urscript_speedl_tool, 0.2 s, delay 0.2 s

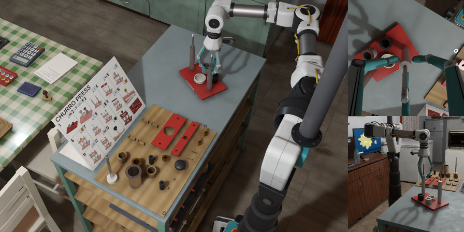R 169 1291 1304, 0 100 0, -55 0 -83, 33, tips 0 -23 200, 19 11 200, -21 11 200. Base. Camera 1461, 0 78 62, 100 0 0

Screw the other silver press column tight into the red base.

speedl(in_tool([0.001, 0.002, -0.002, -0.01, 0.01, -2.04]), a=5)
rq_move(207)
set_thumb([0.000, 0.000, 0.000])
set_index([0.000, 0.000, 0.000])
set_middle([0.000, 0.000, 0.000])
set_base([0.000, 0.000, 0.00])
